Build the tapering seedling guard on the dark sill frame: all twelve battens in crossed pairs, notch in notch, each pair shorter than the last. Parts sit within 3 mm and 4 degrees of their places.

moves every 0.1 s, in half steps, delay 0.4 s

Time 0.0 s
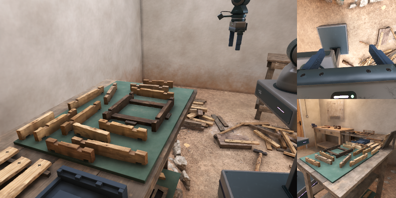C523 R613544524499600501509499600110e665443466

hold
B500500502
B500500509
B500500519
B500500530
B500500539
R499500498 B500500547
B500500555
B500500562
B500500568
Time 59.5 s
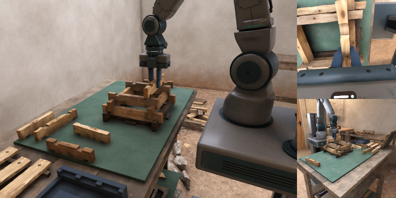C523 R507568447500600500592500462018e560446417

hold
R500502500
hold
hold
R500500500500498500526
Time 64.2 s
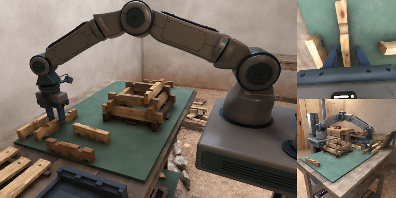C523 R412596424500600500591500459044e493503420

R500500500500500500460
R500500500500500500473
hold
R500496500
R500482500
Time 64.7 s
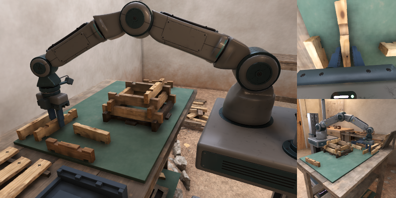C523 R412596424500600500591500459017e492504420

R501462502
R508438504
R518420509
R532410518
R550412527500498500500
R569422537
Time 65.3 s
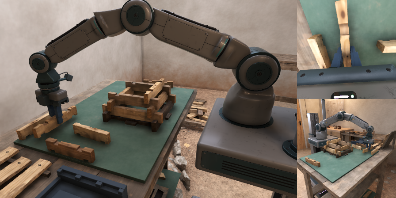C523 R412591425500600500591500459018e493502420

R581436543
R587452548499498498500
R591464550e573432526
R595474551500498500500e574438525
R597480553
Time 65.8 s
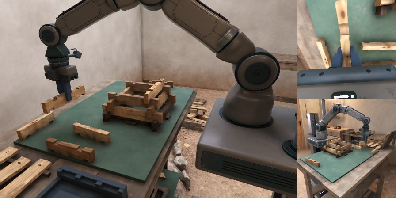C523 R424570431499600500592501460018e504483422

R598488552
R597492553
R597498553499498498500
R594502553
R583508546
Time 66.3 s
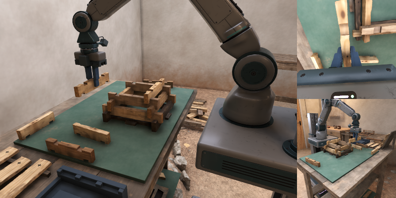C523 R449563444499600500592501461018e523466428

R567512536
R544518523
R523520512502498499500
R507514505
R503506500500500500500
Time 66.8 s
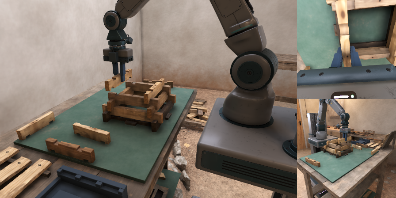C523 R472564457500600499592500462018e539457430

hold
R500498500
hold
hold
R500504500
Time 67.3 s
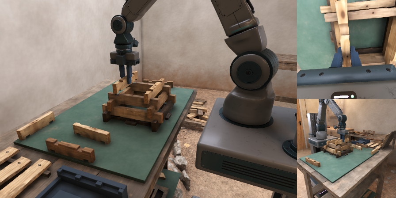C523 R477567459500600500593500463018e541456431

R500510503503500500500
R500520503
R500524500
R500524500
R500518500
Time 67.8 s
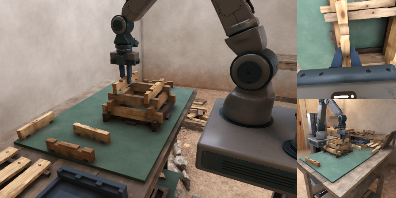C523 R477567459500600500593500462018e541456431

R500510500
hold
hold
hold
R500502500502500499526
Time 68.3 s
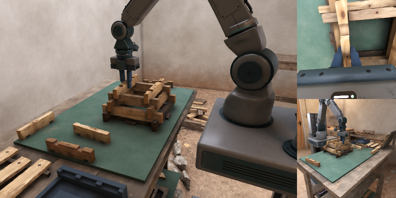C523 R477572459500600501593501463018e538457432

hold
hold
hold
hold
hold
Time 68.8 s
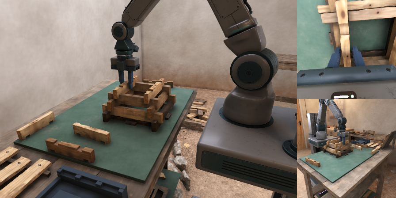C523 R477573459500600500593500463042e538458433

R501496502
R501482502
R501464502
R505452509498494501500
R512452524498486501500
R524462552500468500500
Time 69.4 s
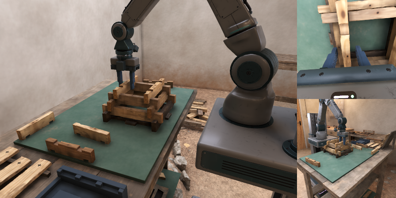C523 R477572460500600501593500463044e538458432

R537474575500452500500e534498532
R547486593500442500500
R550494601498438501500
R550500601498436501500
R550504601500436500500
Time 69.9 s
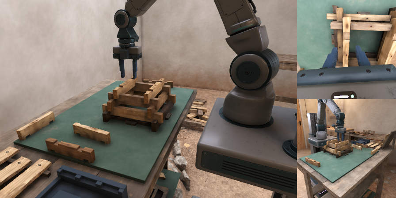C523 R480562467500600501598500478044e544455432

R550508601501436502500
R550512601500436500500
R550514601500436500500
R550520601501436502500e533536566
R548528598501436502500
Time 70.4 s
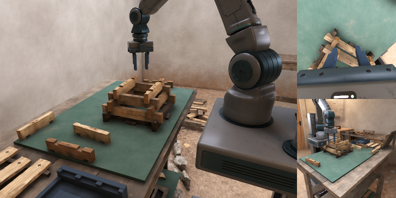C523 R493561493500600500594500533044e552457444

R548536595501436502500
R543550589501436502500
R540562578501440502500
R531570560500454500500
R519568539500470500500
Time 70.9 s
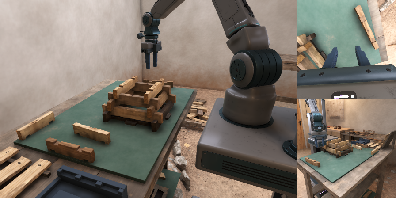C523 R506566518500600500561500579044e559466461

R508556519503484500500
R503538507503494500500
R503520500
R500506500
hold
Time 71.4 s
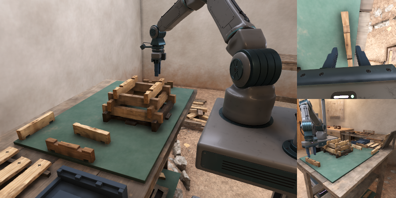C523 R514582534500600499524501597044e563480476

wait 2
R502514499
R502530499
R502542499
R500544497
R500534497
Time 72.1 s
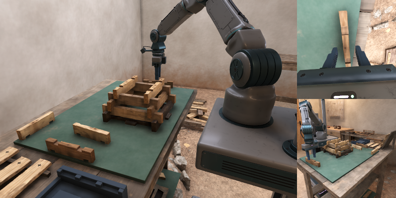C523 R515586535500600500523500597044e563482478

R499524498
hold
hold
hold
R500500500500500500460
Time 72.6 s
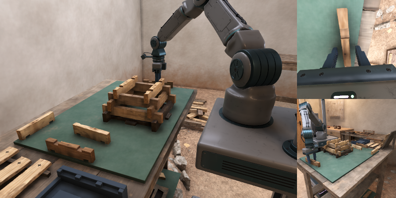C523 R515595534500600500523500597044e561486480

R500500500500500500460
R500500500500500500460
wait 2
R500500500500500500460
R502500499500500500483
hold
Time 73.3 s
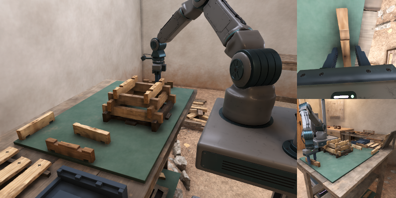C523 R515597535500600500523500597044e561487481

R500490500
R500474500e510490497
R499448498
R498424491
R495408478500502500500
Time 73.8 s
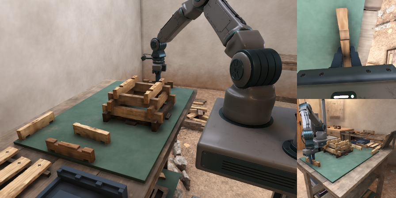C523 R515597534500600500523500597018e561487480

R491400463
R486404447499504498500
R482414430499506498500
R478428415500506500500
R477442405498506501500
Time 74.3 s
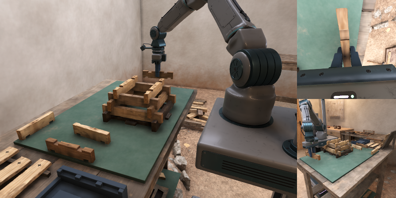C523 R514580531500600501524500597018e564479475

R475456399497506500500
R471468395499506498500
R472478392500506500500e498464437
R473486390500508500500e499468442
R475492392499508498500
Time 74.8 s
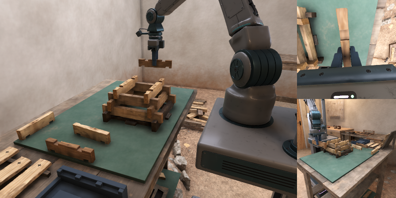C523 R510561514500600501528500596018e565463459

R472496392499506498500
R474502398500504500500
R479508414498504501500
R485514437498504501500
R488520463
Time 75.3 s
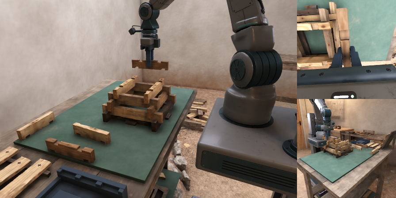C523 R502556483500600500535500594018e564453442

R495518484
R499510496
hold
hold
hold
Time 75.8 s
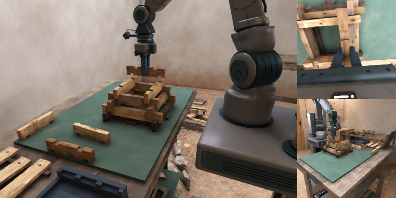C523 R497560466500600500538500593018e562450434

R500508500
R499516498
R497524500
R498526501
R501524502
R502518499
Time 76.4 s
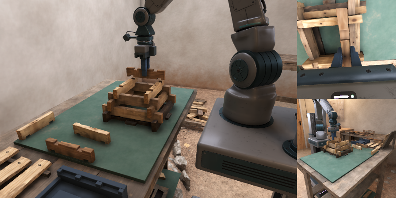C523 R497561466499600500538500593018e561450434

hold
R500502500
hold
hold
R500500500500502500526
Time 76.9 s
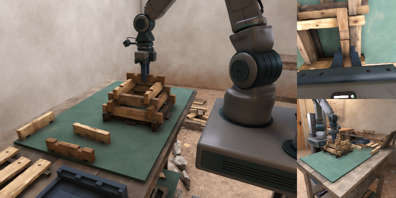C523 R497567466499600500538500593018e559452438

hold
hold
hold
R500498500
R500484500
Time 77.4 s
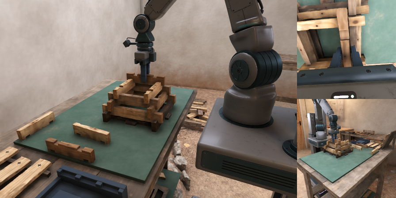C523 R497567466499600500538500592038e558452438

R499466498
R495448491
R486442480
R469448458
R452460434
R441476417e482500487
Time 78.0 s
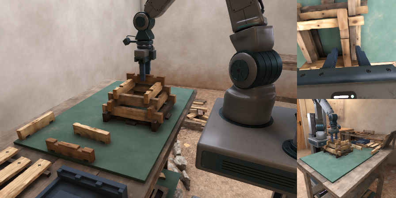C523 R497564466499600500538500592044e560451436

R437488409499498498500
R434496409
R433498408500500500500
R435504406
R436506408500500500500
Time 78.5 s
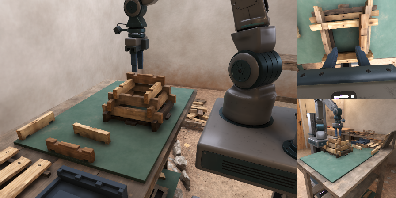C523 R488552453499600500538500592044e559449428

R434510409
R434512409e436528500
R434518409
R436522411
R436528411
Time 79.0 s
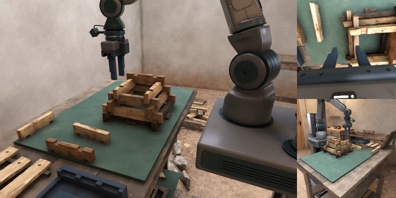C523 R471552429500600500538500593044e548452427

R438536414
R441546417
R446556423
R452570431500498500500e429558475
R460580445e434560479
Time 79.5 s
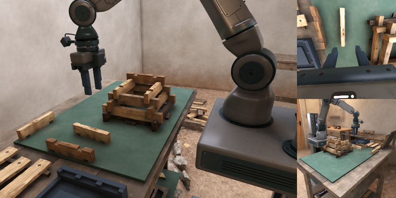C523 R455556408500600500538500593044e530460425

R471580461e448552483
R484570477
R494554489
R497540497
R499520498
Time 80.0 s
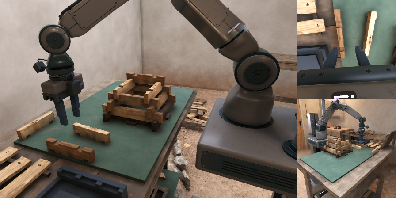C523 R440573386500600500537500593044e511474418

hold
hold
R501500502
R501502502
R500514503
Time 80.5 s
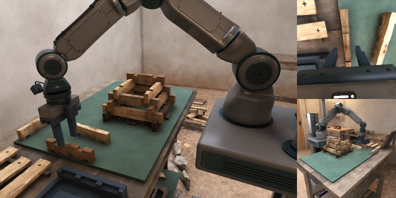C523 R437586383500600500537500593044e504481415

R498528501
R498542501
R500544500
R500534500
R500522500
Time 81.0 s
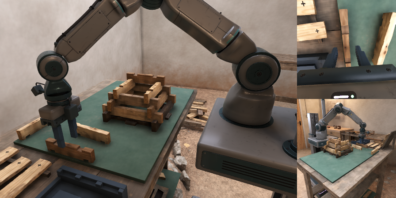C523 R437588383500600500537500593044e504482415

R500512500
hold
hold
R500498500500502500460
R500498500500502500460
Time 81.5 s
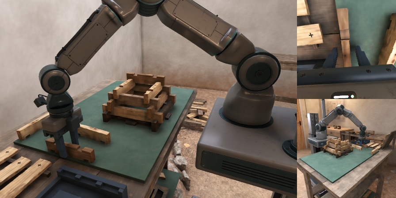C523 R437597383500600500537500593044e501486415

R500500500500500500461
hold
R501496502
R501480502
R501460502
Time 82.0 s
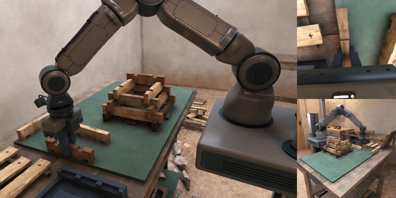C523 R437597383500600500537500593017e500486415

R504432505
R510412512e537456517
R523400525
R533402540
R546410553
R556424566
